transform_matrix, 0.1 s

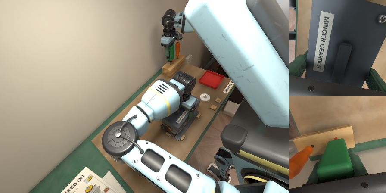R 656 -300 183, 0 0 -100, 0 100 0, 42. L 381 0 115, 0 0 -100, 100 -1 0, 98. Base. Camera 210 320 706, 51 -37 -78, -74 -65 -17
right matrix: -1.000 0.004 -0.001 0.656 0.004 1.000 0.000 -0.300 0.001 0.000 -1.000 0.183; gripper: 0.042
left matrix: 0.009 1.000 0.001 0.381 1.000 -0.009 0.000 0.000 0.000 0.001 -1.000 0.115; gripper: 0.098
base: 0.000 0.000 0.000

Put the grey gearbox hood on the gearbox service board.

right matrix: -1.000 0.004 -0.001 0.656 0.004 1.000 0.000 -0.299 0.001 0.000 -1.000 0.184; gripper: 0.032
left matrix: 0.009 1.000 0.002 0.381 1.000 -0.009 0.000 0.000 0.000 0.002 -1.000 0.120; gripper: 0.088
